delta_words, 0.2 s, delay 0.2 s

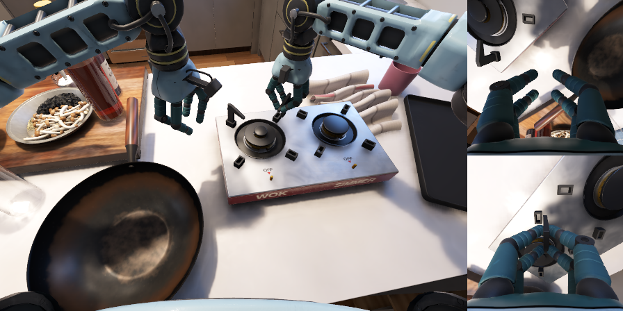R 132 382 434, 0 100 0, 81 0 -58, 1, tips 19 -7 130, 19 10 130, -19 9 130, -19 -7 130. L -98 327 317, 1 100 1, -52 1 -85, 21, tips 19 18 131, 19 -18 131, -19 -18 131, -19 18 131. Base. Head 0 55. Camera 523, 0 82 57, 100 0 0

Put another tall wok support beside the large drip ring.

R left 10 down 3 away 5 tipaway 0 close 1t500525485i500457462m500457459r500541463 L right 0 open 1t500500500i500500500m500500500r500501500
